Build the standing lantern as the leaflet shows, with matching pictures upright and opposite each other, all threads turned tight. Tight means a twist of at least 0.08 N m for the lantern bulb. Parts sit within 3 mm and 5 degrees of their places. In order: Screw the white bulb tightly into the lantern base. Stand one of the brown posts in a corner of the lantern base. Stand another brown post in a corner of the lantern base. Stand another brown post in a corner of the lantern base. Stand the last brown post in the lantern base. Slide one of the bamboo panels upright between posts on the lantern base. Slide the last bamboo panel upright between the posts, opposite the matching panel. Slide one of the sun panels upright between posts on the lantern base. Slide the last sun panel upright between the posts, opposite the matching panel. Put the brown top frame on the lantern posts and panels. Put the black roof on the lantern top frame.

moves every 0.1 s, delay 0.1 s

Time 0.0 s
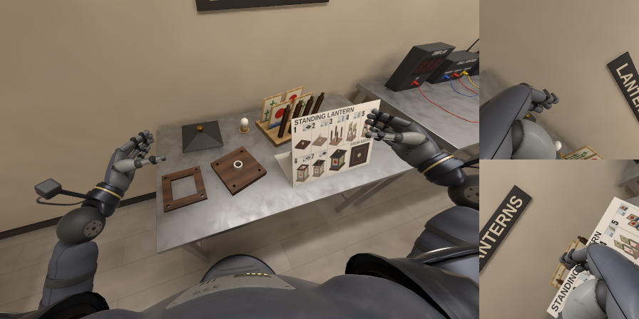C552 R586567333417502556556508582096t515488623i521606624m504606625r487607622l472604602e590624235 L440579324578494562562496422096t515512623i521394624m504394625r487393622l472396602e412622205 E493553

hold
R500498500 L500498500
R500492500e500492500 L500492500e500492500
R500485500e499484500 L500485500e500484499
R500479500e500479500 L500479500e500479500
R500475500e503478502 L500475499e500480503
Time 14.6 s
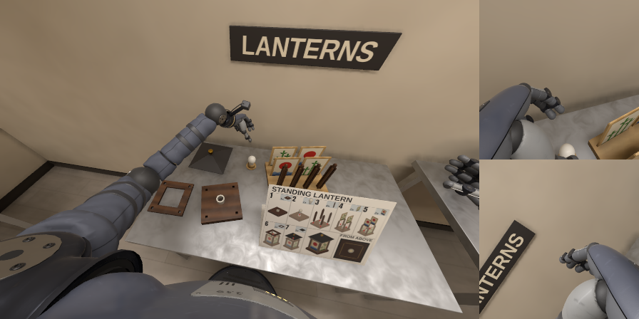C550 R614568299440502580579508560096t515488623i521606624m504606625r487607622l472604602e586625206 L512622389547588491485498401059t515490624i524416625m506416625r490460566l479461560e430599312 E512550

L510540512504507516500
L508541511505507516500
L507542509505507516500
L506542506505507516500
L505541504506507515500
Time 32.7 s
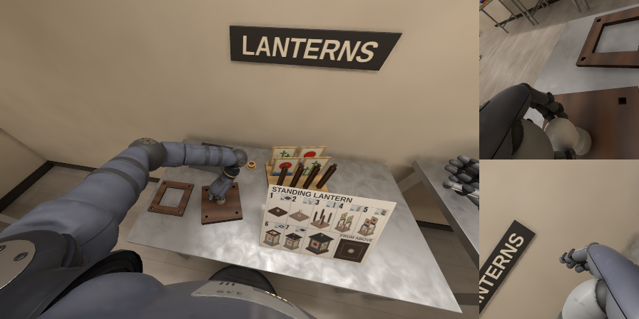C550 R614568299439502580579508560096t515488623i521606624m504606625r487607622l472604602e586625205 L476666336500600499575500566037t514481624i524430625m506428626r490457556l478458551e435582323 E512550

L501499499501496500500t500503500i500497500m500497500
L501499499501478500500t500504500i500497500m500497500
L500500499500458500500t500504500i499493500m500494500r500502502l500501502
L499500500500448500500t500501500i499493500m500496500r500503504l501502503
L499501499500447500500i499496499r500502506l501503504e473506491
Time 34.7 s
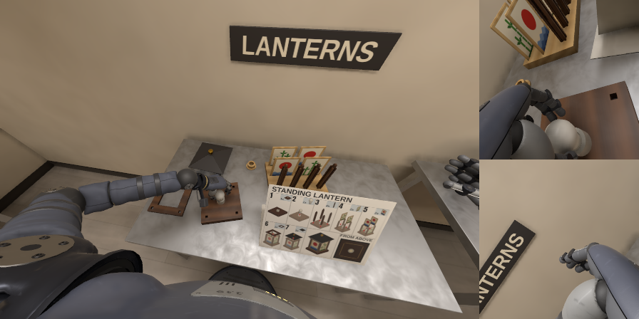C550 R614568299439502580579508560096t515488623i521606624m504606625r487607622l472604602e586625206 L477666336500600499422500438048t515485624i523421625m506422626r490460566l479461560e389597286 E512550

L499500501501451501500
L499500502501447501500
L500500501500446501500
L500500500500460501500e535531487
L500500500500482501500
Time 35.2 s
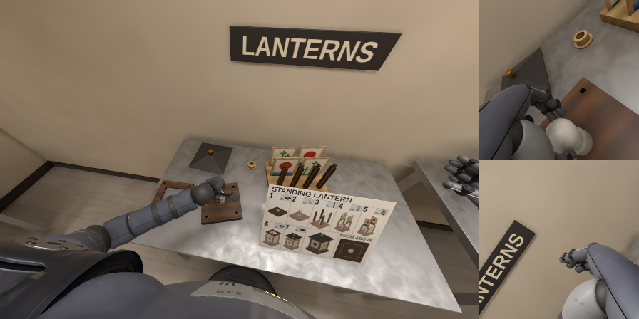C550 R614568300439502580579509560096t515488623i521606624m504606625r487607622l472604602e586625206 L476666337501600500498500400048t515485624i523421625m506422626r490460566l479461560e404617273 E512550

L500501500
L500501500500499500500
hold
Lt500499500i500501500m501502499
Lt500495500i500505500m501506499
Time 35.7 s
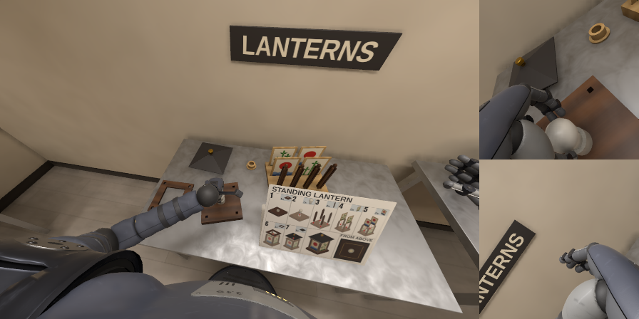C550 R614568299439502580579508560096t515488623i521606624m504606625r487607622l472604602e586625206 L476666337500600500503500400048t515485624i523422625m506422626r490460566l479461560e406618272 E512550

hold
Lt500500501i500505500m500505500
Lt500501500i500505500m500505500
Li500505500
Li500505500m499500500
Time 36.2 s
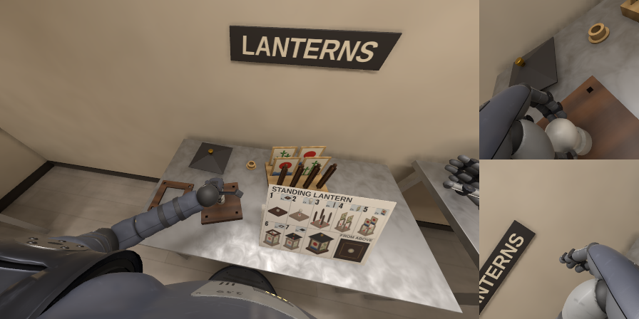C550 R614568299439502580579508560096t515488623i521606624m504606625r487607622l472604602e586625206 L476666337500600500503500400040t515484624i523430625m507429625r490460566l479461560e406618272 E512550

Li500505500
Lt500495500i500501500m500502500
Lt500491499i500503499m500505499r500500498l500500498
L500500499500501500500i500502499m500504499r500500497l501500497
L500500499500514500500t500492499i500504499m500504499r500500497
L501500499500536500500t501491499i499505499m500505499r500500497l501499497
L501500499500549500500t501491499m500506498r500500497
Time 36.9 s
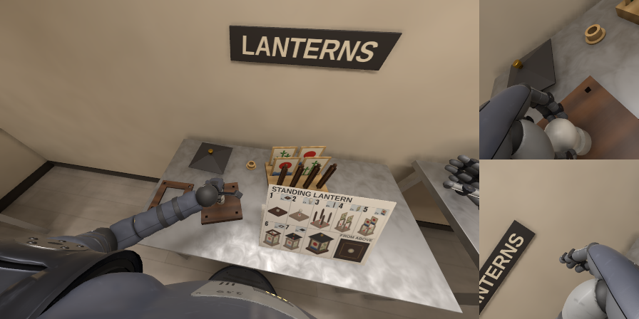C550 R614568299439502580579509560096t515488623i521606624m504606625r487607622l472604602e586625206 L476666337500600500487500401037t515482624i524431625m506429625r490460563l479461557e399613275 E512550

L500500499499553500500t501489499i499505499r500500497l500500498e467455529
L500500499499550499500t501488498i499506499m500506498r500500497l500500498
L500500499500544499500t501486498m500507498l500500498
L500500499500540499500i499507498r500499498l500499498e495463534
L500500500499538499500r500499498l500499498e502462538
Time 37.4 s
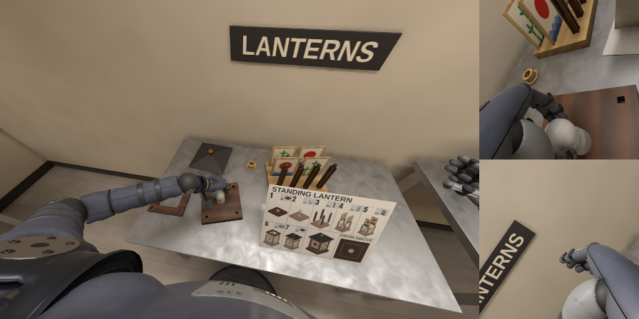C550 R614568299440502580579508560096t515488623i521606624m504606625r487607622l472604602e586625205 L477666336499600500418500443036t515482624i523432625m506430625r490460559l479460554e389596287 E512550

L499500501499535500500t501488498i500506498m500506498e508471532
L499500501500534500500t501486498m500506498r499499499
L499500501500538500500l500499499
L499499500500542500500t499487497r500499499
L500499500499546499500m500507498r500498499
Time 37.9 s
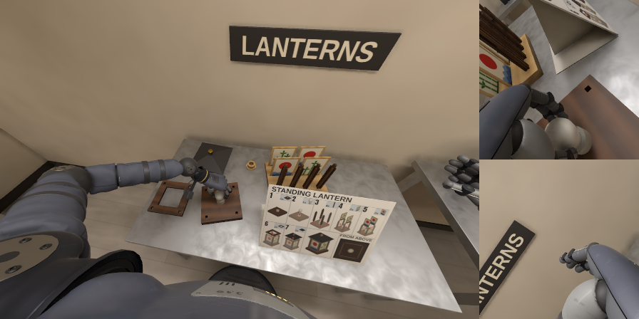C550 R614568300440502580579508560096t515488623i521606624m504606625r487607622l472604602e586625206 L476667336499600501401499516035t517481624i524431625m506430625r490459557l478458551e396586303 E512550

L500500500499550500500
L500499500500553500500e540502527
L500499500500554500500
L500499501499554501500
L500499501500554501500
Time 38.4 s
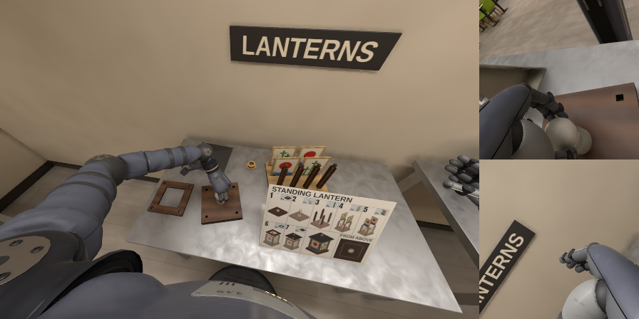C550 R614568299440502580579508560096t515488623i521606624m504606625r487607622l472604602e586625206 L476667336501600500456500590036t517481624i524431625m506430625r490457556l478458551e416587315 E512550

L501499501500554501500e540493517
L501499501500554501500t498488498i498508499e538488517
L501499501500554501500
L501499501500554501500
L501499501500544501500
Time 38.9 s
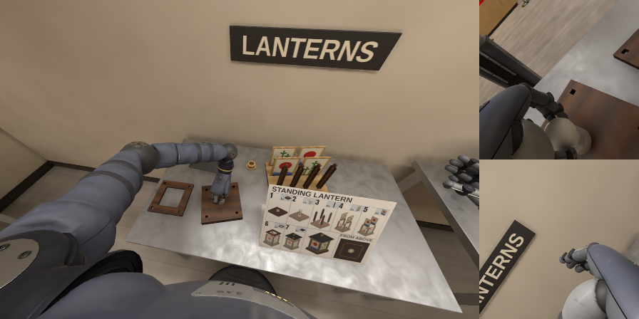C550 R614568299440502580579508560096t515488623i521606624m504606625r487607622l472604602e586625206 L475667336501600499553500585036t516481624i524431626m506429625r490457556l478458551e433583322 E512550

L502499500501523501500
hold
hold
hold
Lt500493499i500504499m500504499
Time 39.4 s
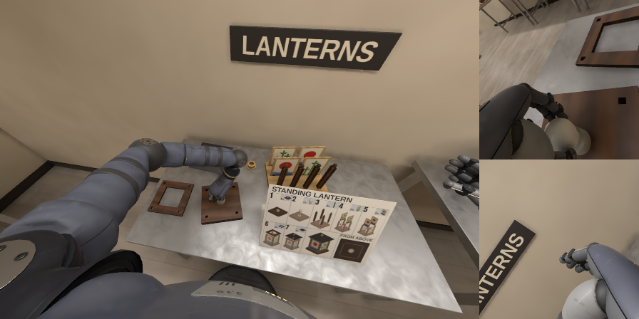C550 R614568299439502580579508560096t515488623i521606624m504606625r487607622l472604602e586625206 L476667336500600500575500566036t515481624i524431626m506429625r490457556l478458551e435582323 E512550

Lt500499500i500501500m500501500
Lt500501500i500499500m500499500
L501499500500496500500t500503500i499498500m500498500
L501499499500478500500t500504500i499497500m500497500e495501499
L500500499500458500500t500505500i499492500m500494500r500501502l500501501
L500500499500449500500t500501500i500492499r500502504l501502503
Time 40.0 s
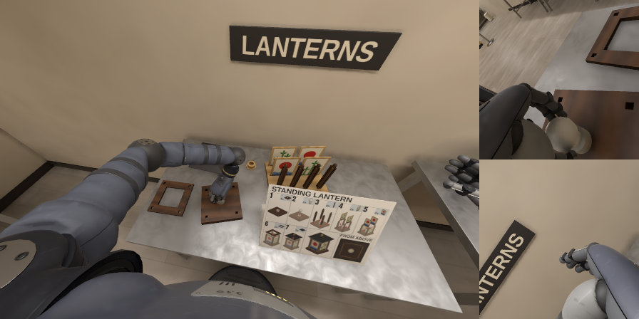C550 R614568299439502580579509560096t515488623i521606624m504606625r487607622l472604602e586625206 L476666336500600500550500586046t515486624i523425626m506424626r490457556l478458551e432583322 E512550

L499500499500447500500i500495499r500503505l501502506e471506490
L499500499500447500500i500499499m500500499r500501506l500500504
L500500499500447499500i500501500l500501502
L500501499500447499500r500500504l500500502e458502482
L500500500500447500500r500500502
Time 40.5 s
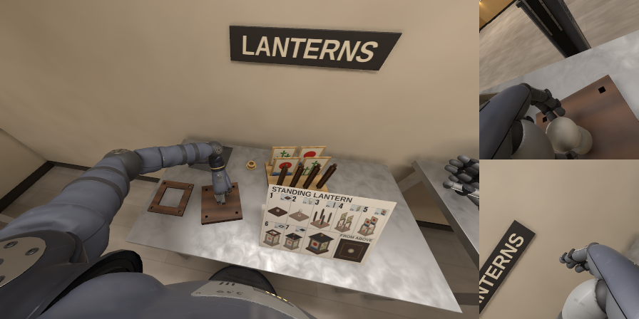C550 R614568299439502580579508560096t515488623i521606624m504606625r487607622l472604602e586625206 L476667336500600500454500589049t515485624i523421625m506422625r490460564l478460557e414586315 E512550

L501500500500447500500r500500502
L501500500501448500500l500500501
L500500499501451500500e464492478
L500500499501454499500
L500500500501459499500l501500501
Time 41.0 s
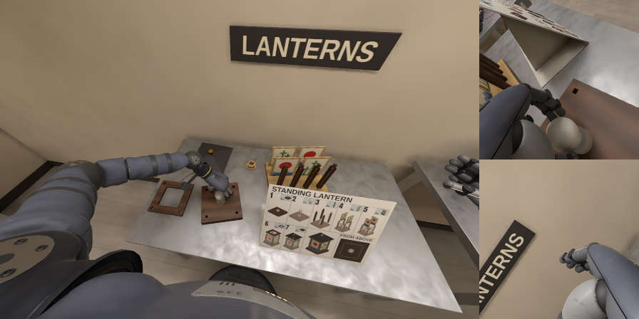C550 R614568300439502580579508560096t515488623i521606624m504606625r487607622l472604602e586625206 L477666336499600500401499514048t515485624i523421625m506422625r490460566l478460559e395584303 E512550

L500500499500464500500
L501500499500467500500l501501501e488508482
L502500498500467499500e490524472
L501500499500465500500e494535464
L500500501501463500500e501539463
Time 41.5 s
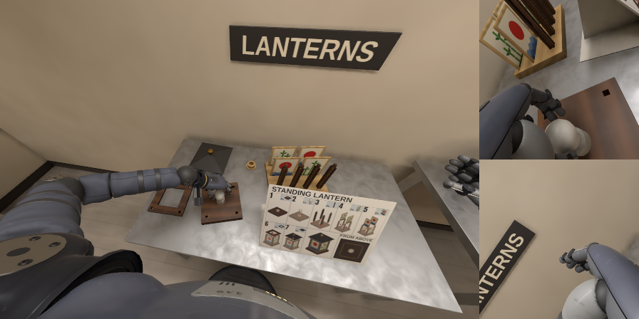C550 R614568299439502580579508560096t515488623i521606624m504606625r487607622l472604602e586625206 L477666336500600499413500451048t515485624i523421625m506422625r490460566l479461560e389591291 E512550

L499501501501458501500
L499501501500452501500
L500500502500447500500
L500500502501446501500
L499500500501458501500
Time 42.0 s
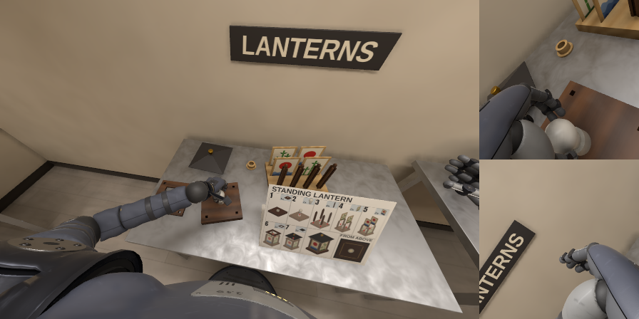C550 R614568300439502580579508560096t515488623i521606624m504606625r487607622l472604602e586625206 L477666337501600500484500401048t515485624i523421625m506422625r490460566l479461560e400613275 E512550

L500500499500479501500
hold
hold
hold
hold
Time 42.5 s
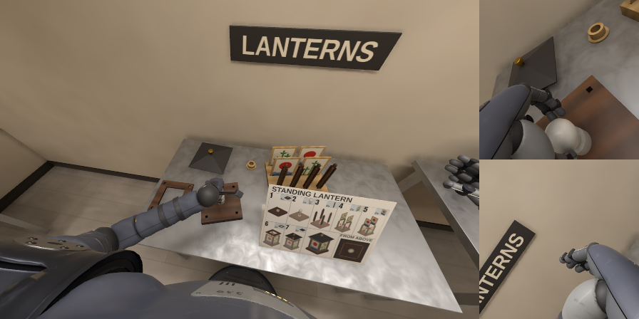C550 R614568299439502580579508560096t515488623i521606624m504606625r487607622l472604602e586625205 L477666337500600500503500400048t515485624i523421625m506422625r490460566l479461560e406618273 E512550

Lt500496500i500504500m500504500
Lt500495500i500505500
Lm500504500
Lt500501500i500504500m500504500
Li500504500m500504500
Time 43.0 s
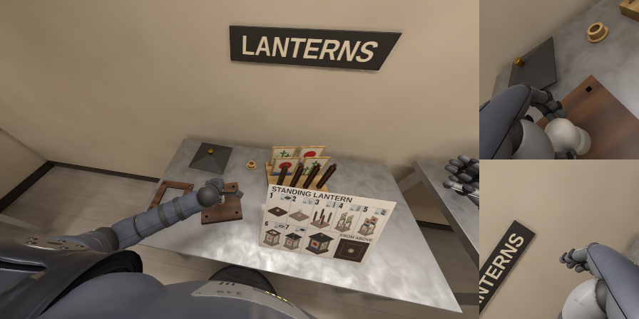C550 R614568300439502580579508560096t515488623i521606624m504606625r487607622l472604602e586625206 L477667337500600500502500400041t515483624i523427625m506427625r490460566l479461560e405618273 E512550

Li500504500m500504500
Li500504500m500499500
Li500504500
Lt500497500i500501500m500501500
Lt500492499i500503499m500505499r500500499l500500499
L500500500500504500500t500491499r500500497l500500497
L500500500500521500500t500493499l501500497
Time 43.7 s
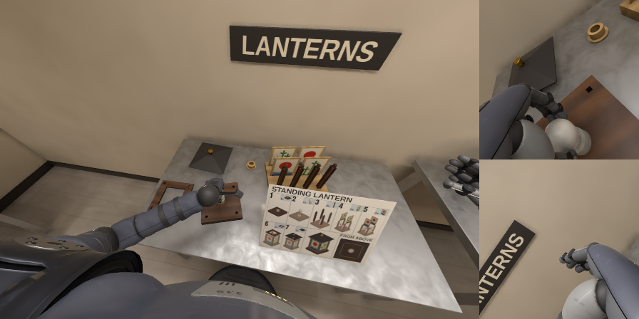C550 R614568299439502580579508560096t515488623i521606624m504606625r487607622l472604602e586625206 L477667337500600500502500400038t515482624i524430625m507429625r490460565l479461559e405617273 E512550

L500500499500540500500t500492499i499504499r500500497e465468516
L500500499500548500500t501490499m500504499r500500497l501499497
L500500499499549499500t501489499i499505499m500505499
L500500499499545499500t501488498i500506499m500506498r500500497l500500498
L500500500500541499500t500487498i500507499m499507498r500500497l500500498
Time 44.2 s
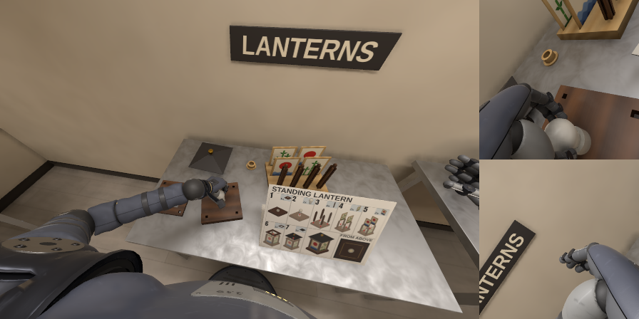C550 R614568299439502580579508560096t515488623i521606624m504606625r487607622l472604602e586625206 L477667336499600500433499426037t516481624i523431625m507429625r490460561l479460555e390599284 E512550

L500500500500538499500l500500498e496467530
L500500500500536499500r500499498l500499498e502468532
L499500501500535500500e508473531
L499500501500535500500
L499500501499537500500r499499499l500499499
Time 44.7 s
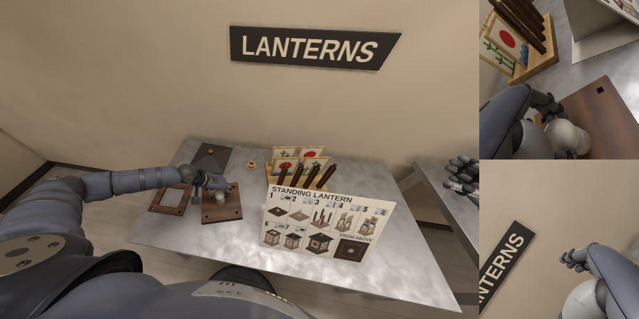C550 R614568300440502580579508560096t515488623i521606624m504606625r487607622l472604602e586625206 L477667336499600501401499486036t516481624i524431625m506430625r491459558l479460552e391585299 E512550

L500500501499539499500
L500500501500544499500
L500500501500548500500m501506498r500499499e532504523
L500500501500550500500
L500499501499551500500
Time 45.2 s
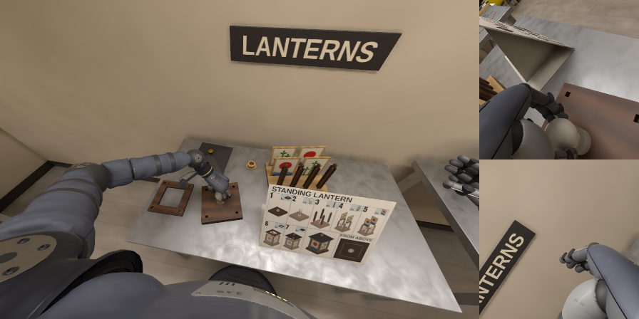C550 R614568300440502580579508560096t515488623i521606624m504606625r487607622l472604602e586625206 L476667336500600501421500562036t516481624i524431625m506429625r490458556l478459551e406588310 E512550

L500499501499551501500
L501500501500550501500e542496521
L501500501500550500500
L501499501500550500500
L501499501500540501500t497487497r500499499
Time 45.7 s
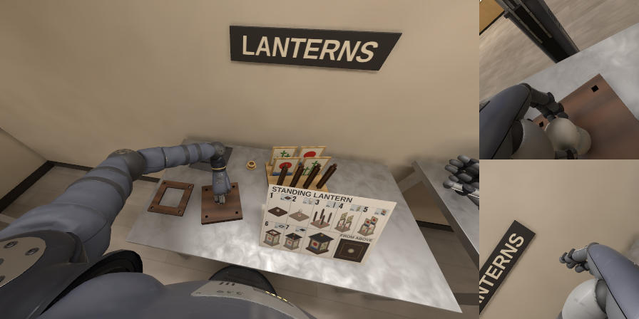C550 R614568300440502580579508560096t515488623i521606624m504606625r487607622l472604602e586625206 L476667336501600500503500600036t517481624i524431625m507429625r490458556l478459551e425587319 E512550

L501499501500529501500
L501499501500523501500
L501499501500522501500t494489498e512494505
L501499500500522500500
L502499500500522500500t492489498i499507498
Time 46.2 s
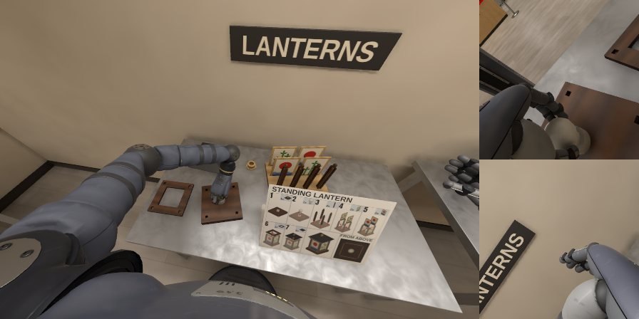C550 R614568299439502580579508560096t515488623i521606624m504606625r487607622l472604602e586625206 L476667336500600500551500586034t520479624i524431626m506429625r490457556l478459551e432585321 E512550

L503498500500522500500
L503498499500521500500t490490497m500507498
L502498499500514501500
hold
hold
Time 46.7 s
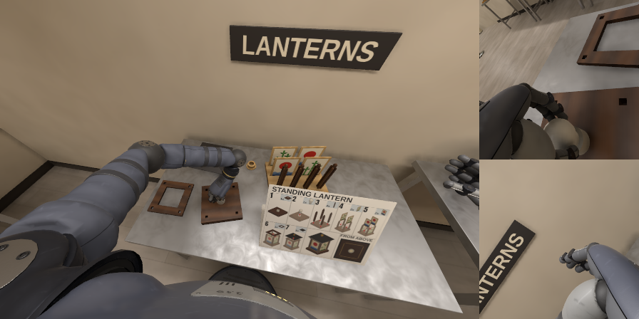C550 R614568299439502580579508560096t515488623i521606624m504606625r487607622l472604602e586624205 L475668336500600500574500567034t519480624i524432625m506429625r490457556l478459551e434584322 E512550

Lt490489498i499505499
Lt493492498i500503499m500505498
Lt497497500i500501500m500502500
Lt500501500i500499500m500499500
Lt500502500i500498500m500498500
Lt500503500i500497500m500497500
L502499499500501500500
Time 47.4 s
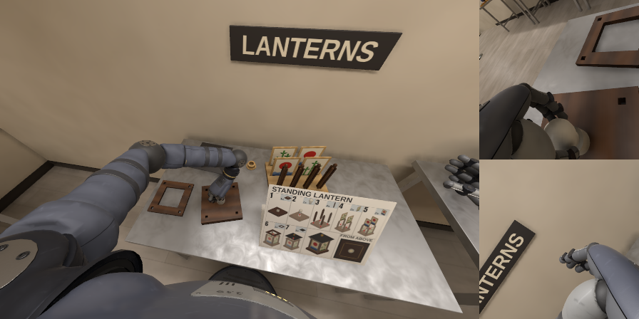C550 R614568299439502580579508560096t515488623i521606624m504606625r487607622l472604602e586625205 L475667336500600500575500566038t519482624i524430625m506427625r490457556l478459551e434584322 E512550

hold
Li499500500
Lt500499500
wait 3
Ri501500500r500494501l500499500
Ri502500500m501500500r500467498l501482507 Li500500499
Rm502500500r502439474l505451500
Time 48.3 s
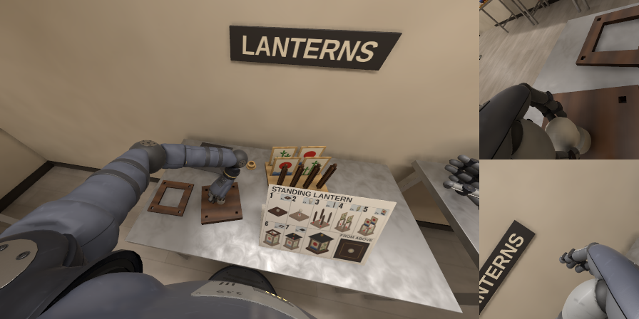C550 R614568299439502580579508560096t515488623i522605624m504606625r487602622l472603603e586625206 L476667336500600500575500566041t519483624i523428625m506426625r490457556l478459551e435584322 E512550

Ri502500500m502500500r502446453l507438474
Rr504471452l505458454 Li501501500
Rr502493474l503486460
Rr500499492l500501483
Rr500500495l501500495 Li500501500
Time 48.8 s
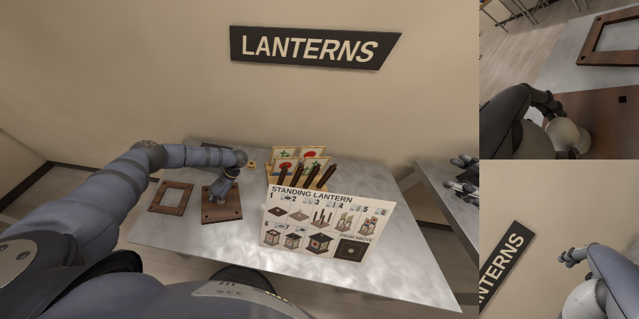C550 R614568299439502580579508560096t515488623i524605624m506606625r490539571l478539563e586625206 L476667336500600500575500566041t519483624i524428625m506426625r490457556l478459551e435584322 E512550

R500496502498499499500t500507501i500490501m500492500r500501496l501500497 L500494500t499503500i500495501m500496500r500502502l500501502
R500487505494496496500t500512501i500485501m500488500 L500484500t497503500i500493501m500495500r500501504l500501503
R499482512490494493500t500512501i500487500m500488500 L500476500500498500500i499493500r500503505l501503504
R498483520488492491500t500512500i500489500m500488500 L500475501500494499500t497501500i499497500r500501506l501501505
R497489526488492490500t500513500i500488500m500488500 L499475501499489499500e489487503
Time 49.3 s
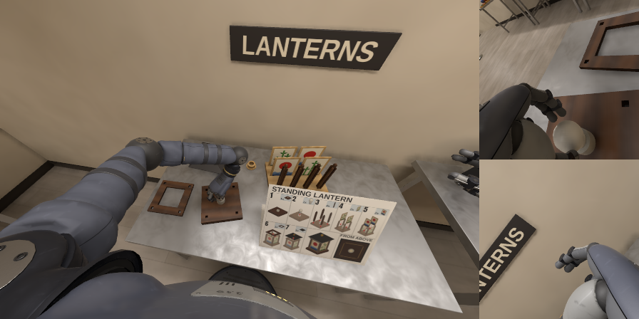C550 R614563302436512576577509564079t515499624i524591625m506595625r490540567l479539560e598619207 L476661336500600500575500567049t517485624i524421625m506421625r490459560l478460554e432581323 E512550

R494495529488492489500t500513500i500488500m500488500 L497475501498486498500r500500504l500500503
R492500530488491488500t500512500i500490500m500488500 L496475502498484497500
R491504529489491488500t500509500i500495500m500495500 L494474502498482497500r500500502l500500502
R490507527489492488500t500503500i500497500m500495500 L492473502498481498500
R489510526489492488500t500502500m500497500 L490474503498482497500
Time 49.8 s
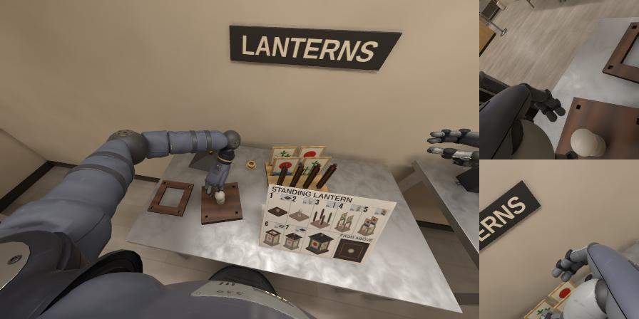C550 R610563318430544556566510575044t515518624i524575625m506578625r490540567l479539560e625595216 L474646337505600498551499586050t515486624i523420625m506421625r490460566l479461559e421574323 E512550

R488511526490491487500t500504499i500496499m500496499r500500499 L489475504498482497500
R487513525490491487500t500501500i499500500m500499500 L487476504498482497500
R487514523491492486500i500501500 L484478505499482497500
R487515522492492486500e508480529 L482479506499482497500e473488489
R486516522492492486500 L482479506499482497500e474488489
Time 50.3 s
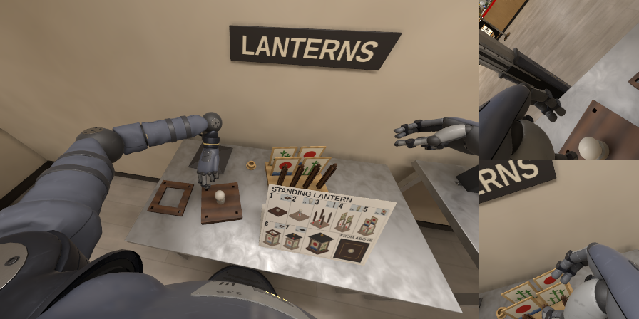C550 R604571331438570534556509582040t515519624i524574625m506575625r490540566l479539559e634576227 L467632339511599498519500598050t515486624i523420625m506421625r490460566l479461560e407569318 E512550

R485517522492491486500 L482480506500481497500e474491487
R485517521492491485500 L481481507500481497500e474490486
R484518520493491485500 L480481507500482496500
R484519518494491485500 L480480506500482496500
R485520517494491485500 L481481506500482497500
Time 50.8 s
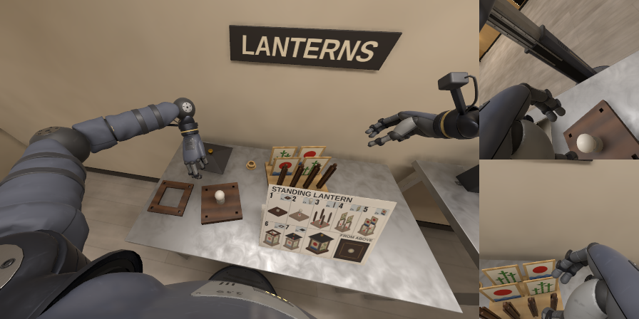C550 R596582341456589513543508590041t515519624i524574625m506575625r490540566l479539559e630578248 L457621343518598503483500599050t515486624i523420625m506421625r490460566l479461560e393564310 E512550

R486521516495492484500 L481481506501482497500
R486522515495492484500 L481481506501482497500
R486523514496492484500 L481481506501482497500
R486524513496491484500 L481481506502482497500
R487525511497491484500 L481481507502482497500
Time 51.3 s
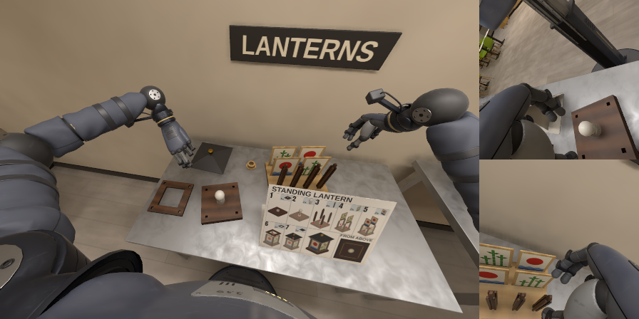C550 R590595349483599499531506595041t515519624i524574625m506575625r490540566l479539559e623580262 L447610347521597511451500587050t515486624i523420625m506421625r490460566l479461560e382559300 E512550

R488525510498491484500 L481481506502482497500
R490527508498492484500 L481481506502482498500
R490528507498492484500 L481482506502482498500
R491529506499491483500 L481482507502482498500
R492529505499491483500 L480483507502482498500
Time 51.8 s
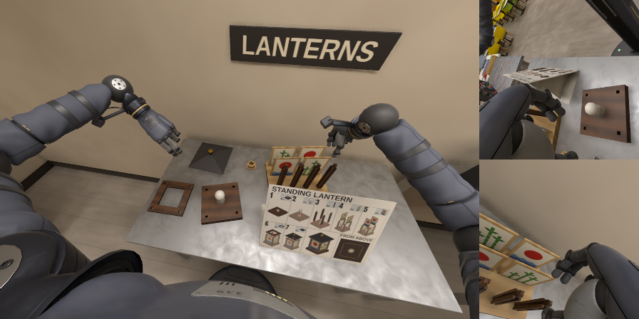C550 R585609354515599494516503599041t515519624i524574625m506575625r490540566l479539559e617584269 L436600351519596522424500565050t515486624i523420625m506421625r490460566l479461560e374555289 E512550

R494529503500492484500 L479483507503482498500
R495529501501492485500 L479485506503482498500
R496526500501492486500 L478487506503482499500
R498521500501494489500 L477489506503482499500
R499514500501496493500e498501501 L476493507503482499500
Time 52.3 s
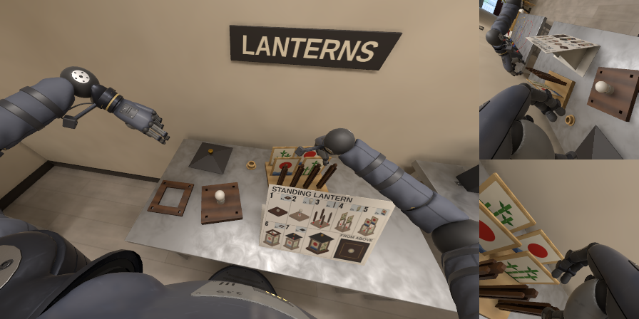C550 R583624355543590499501501600041t515519624i524574625m506575625r490540566l479539559e614588270 L424592355512594533406500535050t515486624i523420625m506421625r490460566l479461560e369552277 E512550

R499506500500498497500 L475498507503481499500
R500501500500500499500 L475503507504482500500
L477509505504483500500
L481512504503484500500
L487512503502487500500
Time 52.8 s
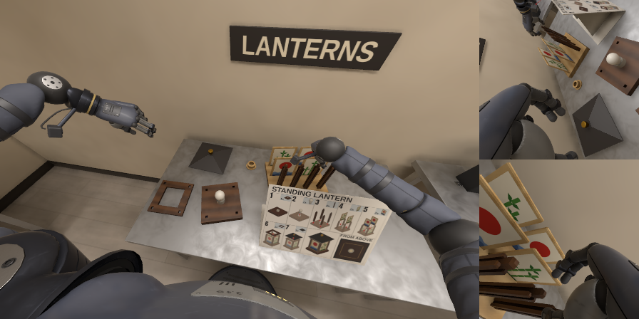C550 R583627356547588500499500600041t515519624i524574625m506575625r490540566l479539559e614588270 L410593358501591541400500502050t515486624i523420625m506421625r490460566l479461560e365549266 E512550

L493510502502491500500
L497505501
L499501500500499500500
hold
hold
R500508500t500505500i500495500m500495500
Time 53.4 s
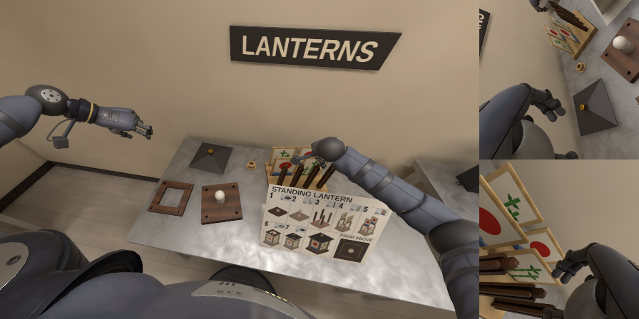C550 R583627355547588500499500600041t515519624i524574625m506575625r490540566l479539559e614588270 L407597359496591542400500490050t515486624i523420625m506421625r490460566l479461560e365548264 E512550

R501517500
R500522500500499500500t500505500i500495500m500495500
R500523500t500504500i500495500m500495500
R500521500t500504500i500495500m500495500
R500517500t500504500i500495500m500495500
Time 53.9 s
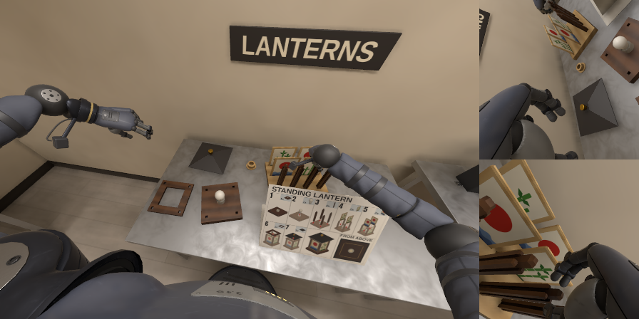C550 R583637355547588501498500600027t515525624i524567625m506568625r490540566l479539559e612592268 L407597359496591542400500491050t515486624i523420625m506421625r490460566l479461560e365548264 E512550

R500510499t500504500i500495500m500495500
Rt500505500i500495500m500495500
R501500500t500505500i500495500m500495500
Rt499500500i500497500m500497500
Rt500506498i499498499m500498498
